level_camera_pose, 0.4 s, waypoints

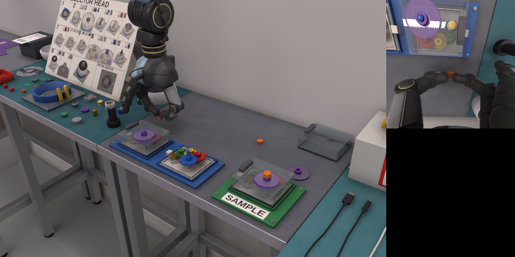R -114 507 912, -2 100 1, -77 -2 64, 7, tips 0 -17 158, 30 105 171, 0 13 160, -30 107 170. Camera 1348, -2 52 86, 100 5 0
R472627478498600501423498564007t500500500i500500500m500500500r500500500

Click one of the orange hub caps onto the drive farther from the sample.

R467617462498600501423498564000t500510494i500493504m500485492r500492505
